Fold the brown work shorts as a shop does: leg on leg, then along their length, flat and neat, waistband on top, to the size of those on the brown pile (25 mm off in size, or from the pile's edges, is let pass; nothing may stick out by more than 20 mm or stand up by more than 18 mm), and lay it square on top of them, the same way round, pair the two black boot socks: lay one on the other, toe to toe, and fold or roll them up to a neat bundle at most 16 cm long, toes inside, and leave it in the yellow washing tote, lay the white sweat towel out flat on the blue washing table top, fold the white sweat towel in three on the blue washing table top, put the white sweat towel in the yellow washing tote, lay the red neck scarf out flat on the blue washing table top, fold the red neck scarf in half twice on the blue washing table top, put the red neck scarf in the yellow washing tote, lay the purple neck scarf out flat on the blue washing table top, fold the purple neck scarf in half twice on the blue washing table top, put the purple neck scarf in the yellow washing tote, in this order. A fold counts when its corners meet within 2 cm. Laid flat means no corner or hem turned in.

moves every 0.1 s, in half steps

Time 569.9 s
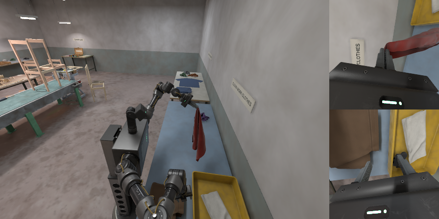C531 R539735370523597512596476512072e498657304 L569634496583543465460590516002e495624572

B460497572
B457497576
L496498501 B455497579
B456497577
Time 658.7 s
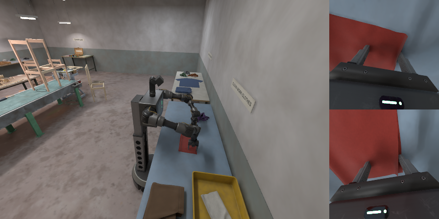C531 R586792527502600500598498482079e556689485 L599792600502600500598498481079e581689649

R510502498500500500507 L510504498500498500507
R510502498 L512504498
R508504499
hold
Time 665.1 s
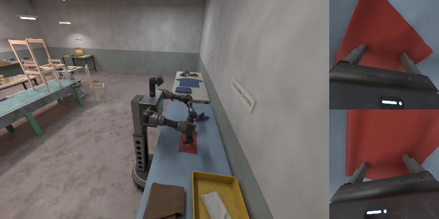C531 R574792537500600500591500541099e558687490 L585792596500600499597500524099e580693650

R498504500
R494504499500502500500 L500504498
R488504498500506500500 L501504496502504500500
R483504497500510500500 L503504493502510500500
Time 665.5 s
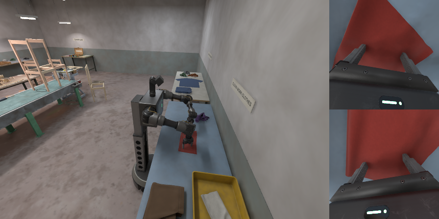C531 R572792537500600500592500538099e558687490 L585792596500600500598500522099e580693649

R477504498500514500500 L507502491500514500500
R471504498500518500500 L510502486500518498500
R467504497500522500500 L512504484500522498500
R465504497500522500500 L511504482500522500500
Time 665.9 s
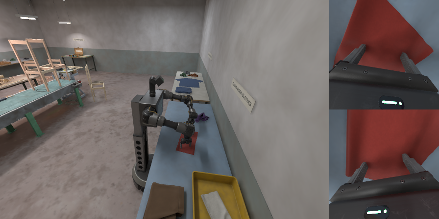C531 R567792537500600500597500526099e557689488 L587792593500600500600500508099e581693646

R464504500500522500500 L513502482500522500500
R466504501500524500500 L511502482500522498500
R466504501500524500500 L511504480500522498500
R470504503502520500500 L509504482500520500500
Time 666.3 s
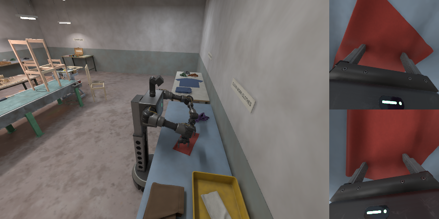C531 R560792537500600500600500510099e556691486 L589792590500600500600500493099e581692642

R476504502502516500500 L508502485500516500500
R482504501500512500500 L506502487500512498500
R486504500500510500500 L505502491500510498500
L503502495
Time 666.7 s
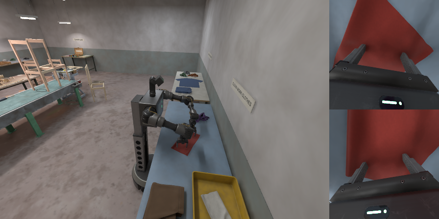C531 R557792537500600500600500502099e555693485 L590792587500600500599500484099e581691639

hold
R498504500
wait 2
R500504498500498500500 L498504498500496500500
R503504491500494500500 L494504499500492500500
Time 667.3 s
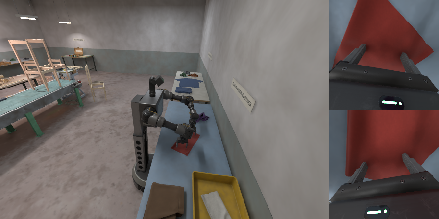C531 R557792537500600500600500503099e555693484 L590792587500600500599500485099e581692639

R504504485500490500500 L488502498500488500500
R505504483500486500500 L484504499500488500500
R507502483498486500500 L484504499500486500500
R508504485498488500500 L482504499500486500500
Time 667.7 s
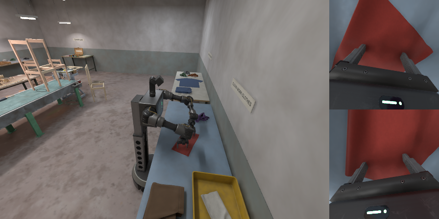C531 R558792534500600500599500512099e555692482 L587792587500600500600500494099e581693639

R508504485500488500500 L482504499500486500500
R508504485500486500500 L482504499500486500500
R510502484500486500500 L482504499500486500500
R510502484500486500500 L481504497500486500500
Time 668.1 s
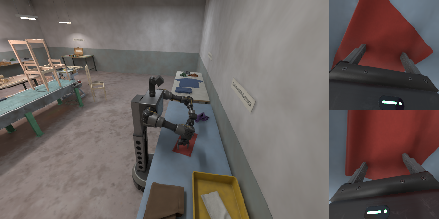C531 R560792532500600500598500521099e554691480 L583792587500600500600500504099e581694640

R510504484500488500500 L481504497500486500500
R508504487500488500500 L483504497500486500500
R510502486498488500500 L483504497500488500500
R510502486498486500500 L481504497500488500500
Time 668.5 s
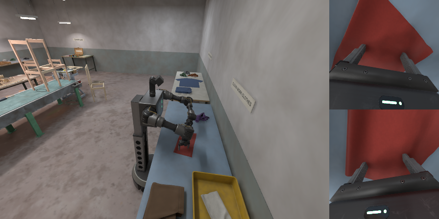C531 R561792529500600500596500530099e554690479 L580792586500600500599500512099e580695640

R510504486500486500500 L481504497500486500500
R508504487500488500500 L481504497500486500500
R508502487500488500500 L481504495500486500500
R508502489500486500500 L481504495500486500500
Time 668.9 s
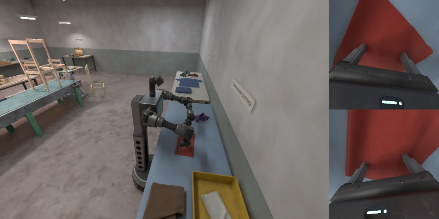C531 R563792527500600500592500539099e554689477 L576792585500600500598500522099e580697640

R510504488500486500500 L481504495500486500500
R510504488500488500500 L481504495500486500500
R510502488500488500500 L481504493500486500500
R510502488500486500500 L481504493500486500500
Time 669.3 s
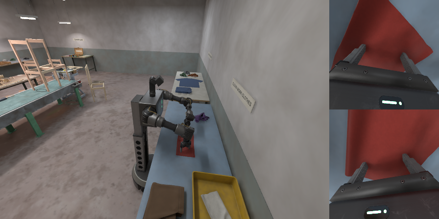C531 R565792525500600500588500547099e554688476 L573792584500600500595500531099e579698639

R511504490500486500500 L481504493500486500500
R511504490500488500500 L479504493502488500500
R511502490500488498500 L481504493502488500500
R511502490500488498500 L480504491500486500500
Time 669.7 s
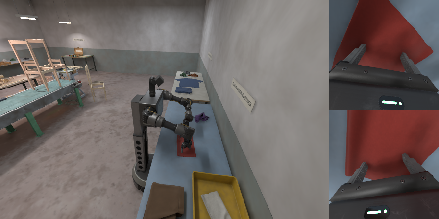C531 R567792523500600500583500555099e554687475 L569792583500600500592500540099e579700637

R511504490500488500500 L483504493500486500500
R511504492500486500500 L481504493500486500500
R507502495500490500500 L485504494500490500500
R504502497500494500500 L491504495500494500500
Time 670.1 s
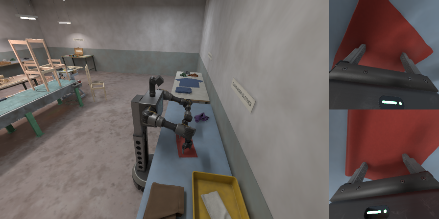C531 R568792521500600500579500561099e554686475 L566792581500600500588500547099e578701636

hold
L498504498
hold
R502502498 L496504499
R505504495500496500500 L489504496500494500500
R509504494500492500500 L483504493500490500500
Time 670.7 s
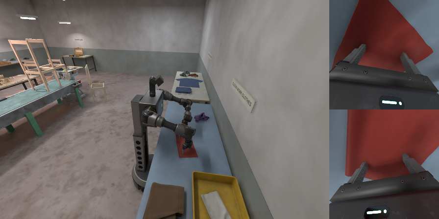C531 R569792521500600500578500563099e554686475 L565792581500600500588500548099e578701636

R511502492500488500500 L480504491500488500500
R511502492500488500500 L480504491502486500500
R511504494500488500500 L482504491502486500500
R509504494500488498500 L482504489500486500500
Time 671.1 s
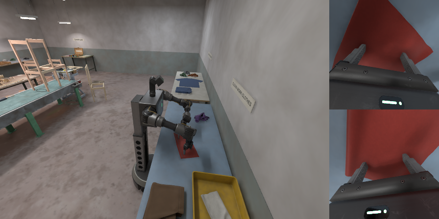C531 R571792520500600500572500569099e554685475 L561792579500600500583500556099e578703633

R509502494500488498500 L482504489500488500500
R511502494500488500500 L482504491500488500500
R512504496500486500500 L482504491500488500500
R510502496500486500500 L482504489500486500500
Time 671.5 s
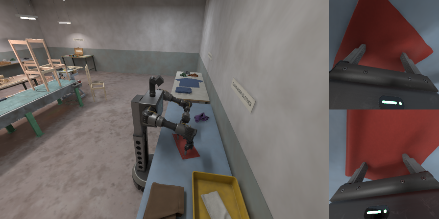C531 R573792519500600500566500575099e554684475 L558792577500600500578500563099e577704631

R508502497500488500500 L482504489500486500500
R510504496500488500500 L482504489500486500500
R509502494500488500500 L482504489500488500500
R510502496500488500500 L482504487500488500500
